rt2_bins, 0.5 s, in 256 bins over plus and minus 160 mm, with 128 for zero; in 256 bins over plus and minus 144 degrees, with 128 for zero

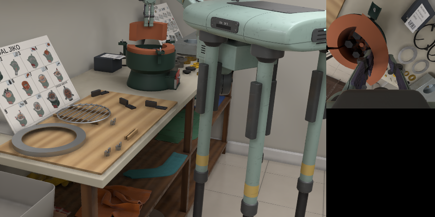R 812 -54 290, 7 -1 -100, 96 -26 7, 39. Base. Camera -934 1023 606, 78 -53 -35, -55 -83 3

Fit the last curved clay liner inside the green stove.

0 132 128 107 128 130 128 198 128 128 128
